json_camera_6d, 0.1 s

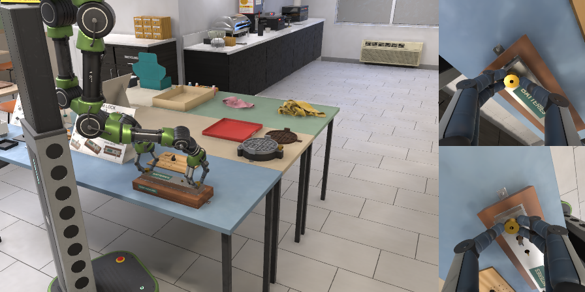R -94 155 1671, 2 92 40, -77 26 -58, 21, tips 0 -21 145, 12 17 145, -12 17 146. L -337 105 1801, 2 91 40, 96 -12 24, 21, tips 0 20 145, 12 -18 146, -12 -18 146. Base. Camera 902, -2 -92 -40
{"right": {"position": [-0.094, 0.155, 1.671], "rotation": [0.638, 0.296, -0.711, -0.770, 0.263, -0.581], "gripper": 0.021, "thumb": [0.000, -0.021, 0.145], "index": [0.012, 0.017, 0.145], "middle": [-0.012, 0.017, 0.146]}, "left": {"position": [-0.337, 0.105, 1.801], "rotation": [-0.269, -0.385, 0.883, 0.963, -0.124, 0.240], "gripper": 0.021, "thumb": [0.000, 0.020, 0.145], "index": [0.012, -0.018, 0.146], "middle": [-0.012, -0.018, 0.146]}, "base": [0.000, 0.000, 0.000]}

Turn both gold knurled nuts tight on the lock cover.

{"right": {"position": [-0.094, 0.155, 1.671], "rotation": [0.938, 0.121, -0.324, -0.345, 0.376, -0.860], "gripper": 0.025, "thumb": [0.000, -0.022, 0.145], "index": [0.012, 0.019, 0.145], "middle": [-0.012, 0.019, 0.146]}, "left": {"position": [-0.337, 0.104, 1.802], "rotation": [-0.717, -0.271, 0.642, 0.697, -0.298, 0.652], "gripper": 0.026, "thumb": [0.000, 0.023, 0.145], "index": [0.012, -0.020, 0.146], "middle": [-0.012, -0.020, 0.146]}, "base": [0.000, 0.000, 0.000]}
